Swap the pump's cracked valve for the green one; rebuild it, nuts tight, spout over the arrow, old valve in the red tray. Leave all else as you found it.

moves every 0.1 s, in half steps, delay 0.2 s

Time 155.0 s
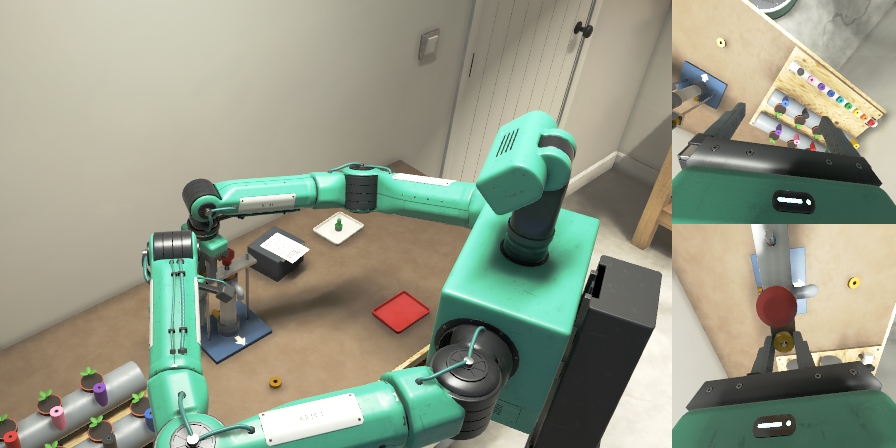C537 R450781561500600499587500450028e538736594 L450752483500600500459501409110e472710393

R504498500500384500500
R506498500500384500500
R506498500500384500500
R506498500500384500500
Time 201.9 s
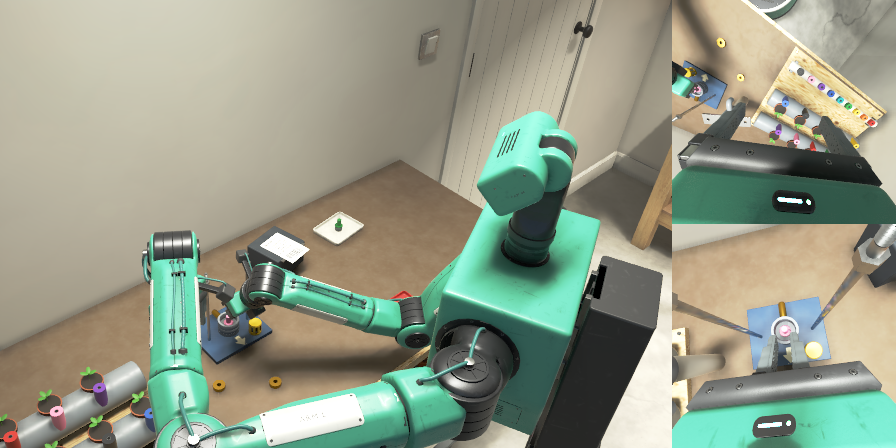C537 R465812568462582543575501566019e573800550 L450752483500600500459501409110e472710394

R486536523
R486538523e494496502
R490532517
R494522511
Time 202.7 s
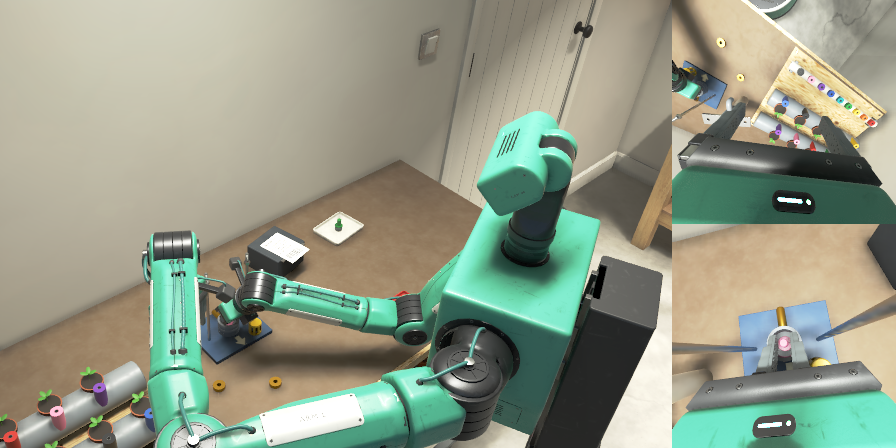C537 R460823573462582543575501566019e572799552 L450752483500600500459501409110e472710394

hold
hold
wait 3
R503478501
R503458501
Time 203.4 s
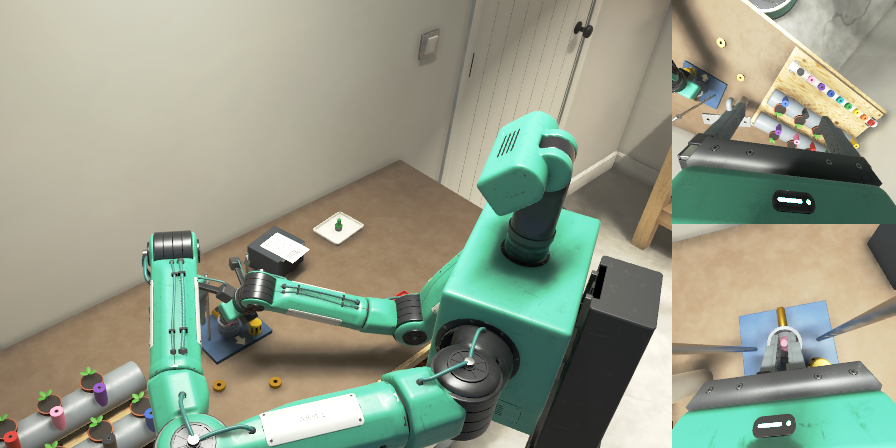C537 R460823573462582543575500566011e572799552 L450752483500600500459501409110e472710394

R506446498
R510444492499498503500
R525444477500492500500
R544450465500486500500
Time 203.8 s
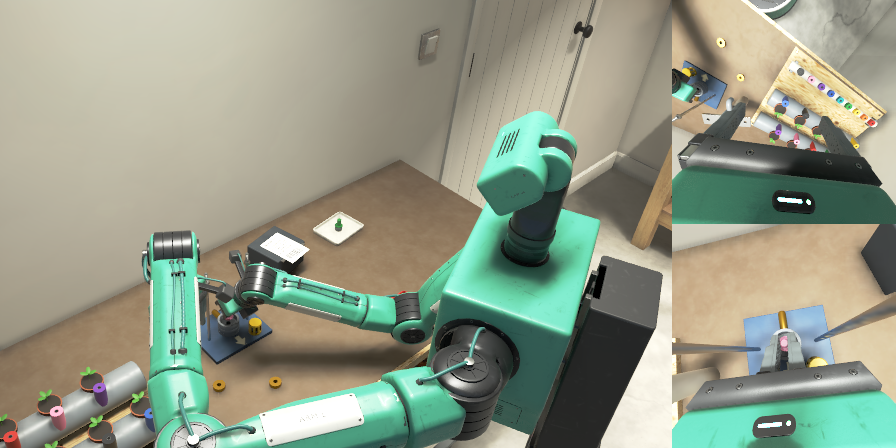C537 R461815573462582543575501566011e571798552 L450752483500600500459501409110e472710394

R568468475500482500500e548524502
R585486496500480500500e572532514
R597504517500480500500e589532529
R602512528500480500500e599528538
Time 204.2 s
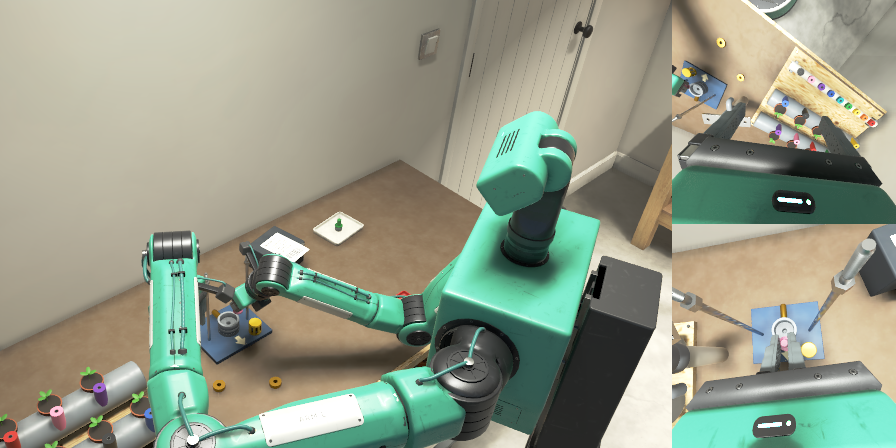C537 R471806567457582539568501574011e581803553 L450752483500600500459501409110e472710394

R603516532499480498500e607522541
R603516532499480498500e610516542
R603516530500480500500e614508542
R605516531500480500500e621494565
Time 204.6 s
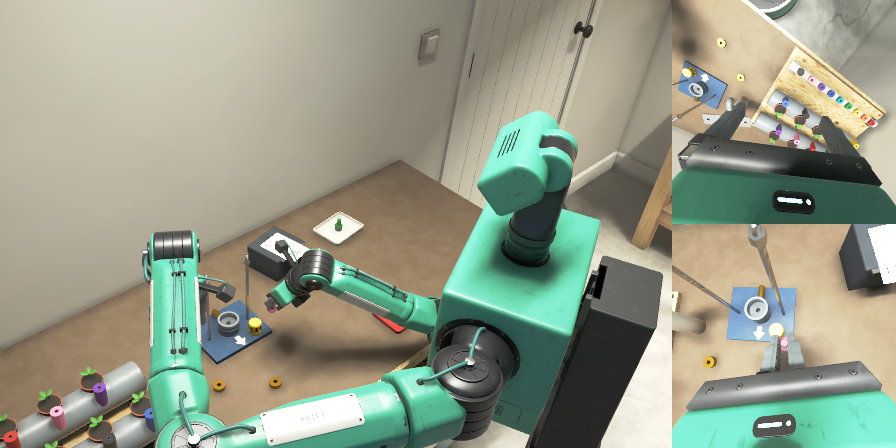C537 R492808573452582532556501583011e604808562 L451752483500600500459501409110e472710394

R605516531500480500500e624476584
R606516533500480500500e628464582
R603516530497480499500e629444590
R603516530497480499500e631430585
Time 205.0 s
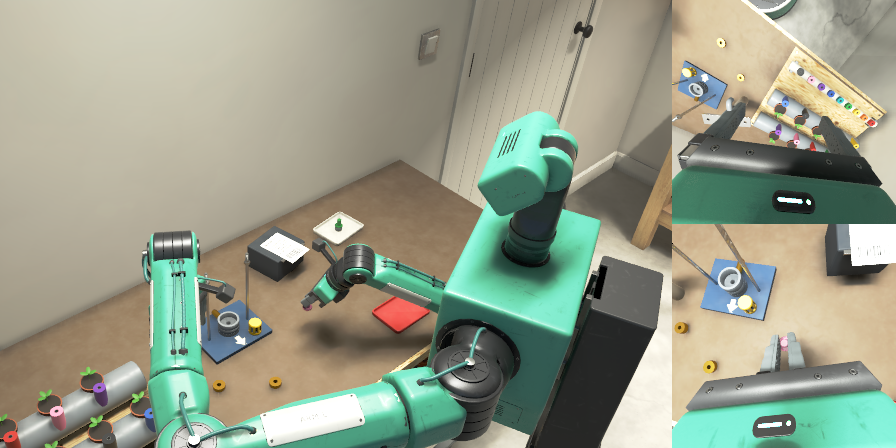C537 R514812579447581525543500590011e631804577 L451752483500600500459501409110e472710394

R605516531500480500500e630410588
R604514529500480500500e628392587
R604514529500480500500e620378572
R603514530500480500500e606360569
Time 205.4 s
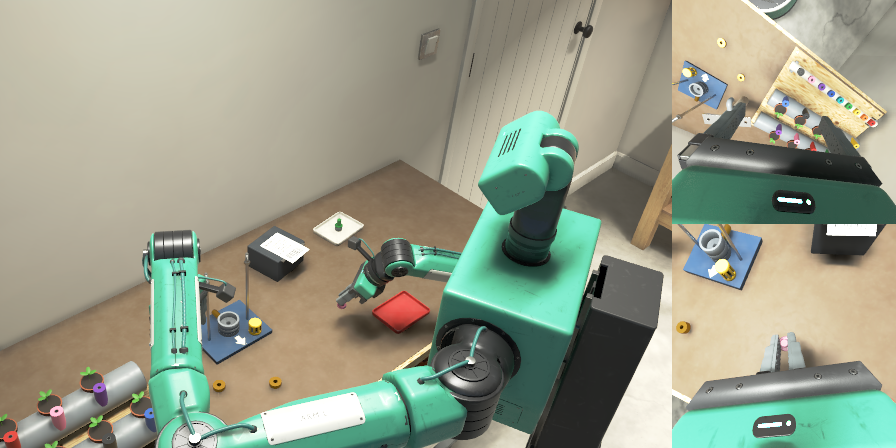C537 R535815585444581516529500596011e660785595 L451752483500600500459500409110e472710394

R597514528500482500500e581336584
R590512526500484500500e547322589
R583512523500484500500e519334574
R574516518500484500500e511368549
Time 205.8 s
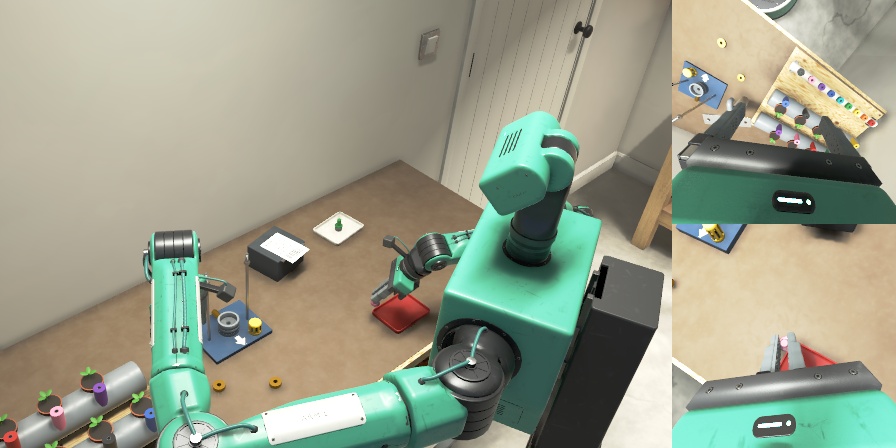C537 R558818592442581508514501599011e678752611 L451752483500600500459500409110e472710394

R556522510499488498500e509430518
R539530506499494498500e512480497
R521530504500498500500e506506493
R510530503
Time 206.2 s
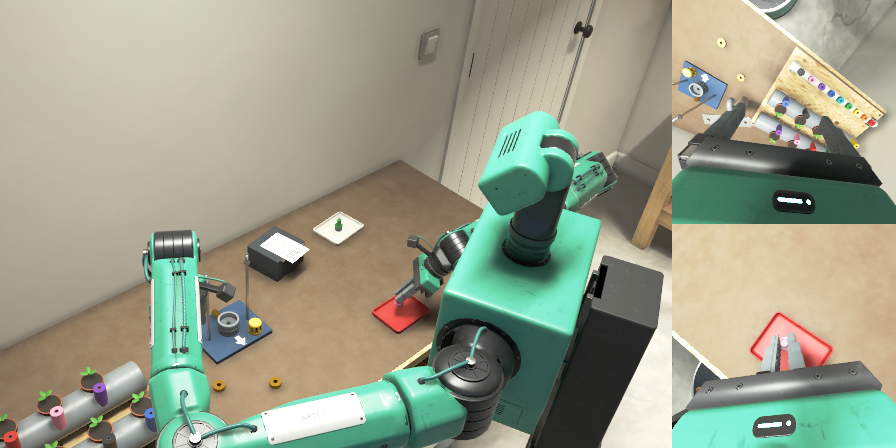C537 R569822595442581502505501600011e680734617 L451752483500600500459500409110e472710394

R504520499
hold
hold
R502500499500500500515
